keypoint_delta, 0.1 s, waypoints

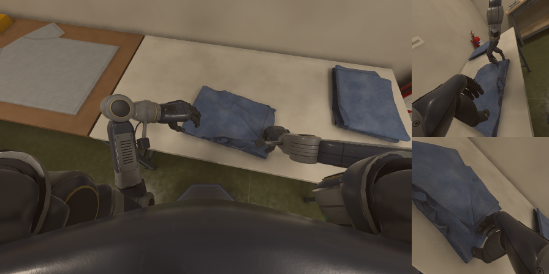R 248 596 232, -1 100 -9, 7 9 99, 37, tips 15 20 125, 20 72 125, 4 72 125, -12 73 121, -27 75 110. L -61 494 260, 24 97 8, -91 26 -31, 36, tips 15 -21 124, 21 -73 126, 4 -72 125, -13 -73 122, -28 -75 109. Base. Head 0 66. Camera 1457, 0 91 41, 100 0 0

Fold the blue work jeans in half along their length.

R505495490500500500500500500t500500500i500500500m501499500l500501500 L500500501503500500495502497t500500500m500500500r500500500 B500500500 E499497
